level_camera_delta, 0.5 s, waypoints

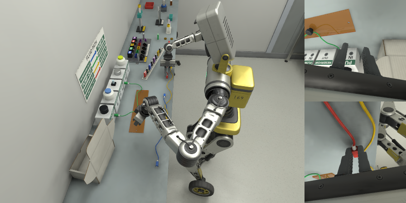R 86 1018 1241, -4 91 -42, 100 0 -10, 13. L -101 889 701, -36 91 22, -51 0 -86, 32. Base. Camera 1047, -2 72 69, 100 3 0

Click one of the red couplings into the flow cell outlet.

R479457410500537500487 L500500500 B500500500
